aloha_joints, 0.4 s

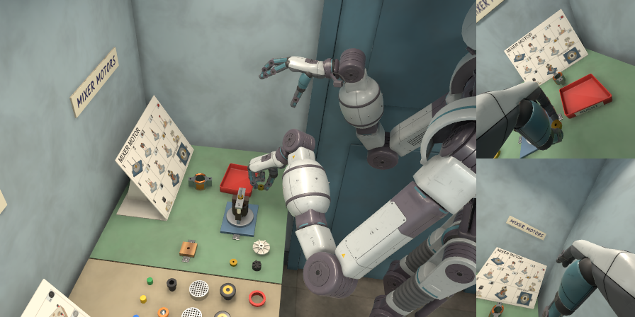R joints 39 5 -23 135 0 -89 24, 628 -8 422, 54 21 -81, 82 9 57, 119, tips 21 -14 152, 30 130 154, 6 130 154. L joints 36 29 -43 117 4 -101 69, 606 127 88, 0 0 -100, -90 -43 0, 7, tips 21 -39 153, 24 -77 155, 9 -56 78. Torso joints 555. Base. Camera 86 1158 1156, 40 -66 -63, -85 -52 1
[0.626, 0.507, -0.756, 2.035, 0.076, -1.770, 1.202, 0.06, 0.021, -0.039, 0.153, 0.024, -0.077, 0.155, 0.009, -0.056, 0.078, 0.680, 0.095, -0.400, 2.354, 0.006, -1.548, 0.412, 1.00, 0.021, -0.014, 0.152, 0.030, 0.130, 0.154, 0.006, 0.130, 0.154, 0.555, 0.000, 0.000, 0.000]

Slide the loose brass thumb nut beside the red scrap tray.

[0.573, 0.486, -0.818, 1.977, 0.014, -1.659, 1.224, 0.00, 0.023, -0.053, 0.149, 0.026, -0.065, 0.151, 0.009, -0.056, 0.078, 0.679, 0.095, -0.401, 2.353, 0.006, -1.547, 0.412, 1.00, 0.021, -0.014, 0.152, 0.030, 0.130, 0.154, 0.006, 0.130, 0.155, 0.555, 0.000, 0.000, 0.000]
